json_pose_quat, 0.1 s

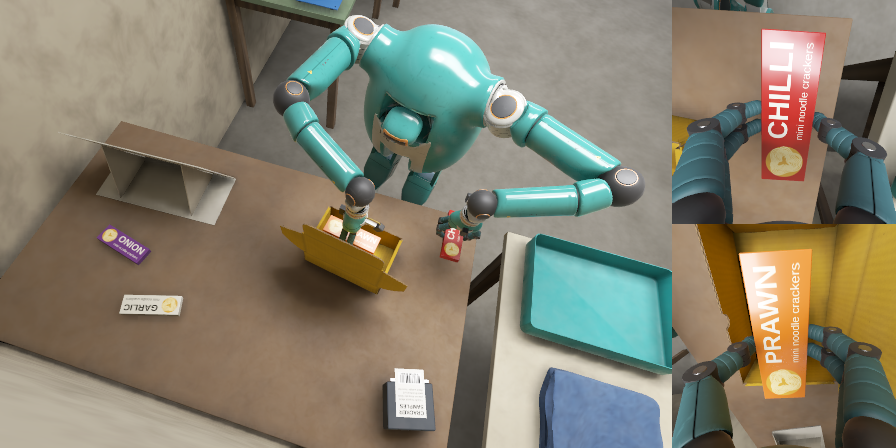R 467 44 127, -1 0 -100, 99 14 -1, 50, tips 0 -37 145, 12 31 147, -12 31 146. L 275 292 107, -14 -6 -99, -29 96 -1, 50, tips 0 38 145, 12 -30 146, -12 -30 146. Base. Camera 948 247 1146, -42 -22 -88, -56 83 5
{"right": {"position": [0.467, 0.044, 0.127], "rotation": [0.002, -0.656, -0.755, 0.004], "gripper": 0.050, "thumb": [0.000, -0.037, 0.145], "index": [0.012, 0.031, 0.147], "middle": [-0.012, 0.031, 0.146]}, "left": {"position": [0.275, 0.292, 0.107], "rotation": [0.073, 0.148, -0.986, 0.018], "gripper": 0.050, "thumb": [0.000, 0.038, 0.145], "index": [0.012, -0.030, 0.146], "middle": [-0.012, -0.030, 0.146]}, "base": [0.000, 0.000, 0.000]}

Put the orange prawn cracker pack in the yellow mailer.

{"right": {"position": [0.469, 0.055, 0.128], "rotation": [0.001, -0.657, -0.754, 0.001], "gripper": 0.036, "thumb": [0.000, -0.023, 0.143], "index": [0.012, 0.019, 0.144], "middle": [-0.012, 0.021, 0.144]}, "left": {"position": [0.274, 0.292, 0.107], "gripper": 0.036, "thumb": [0.000, 0.025, 0.143], "index": [0.012, -0.018, 0.144], "middle": [-0.012, -0.020, 0.144]}}
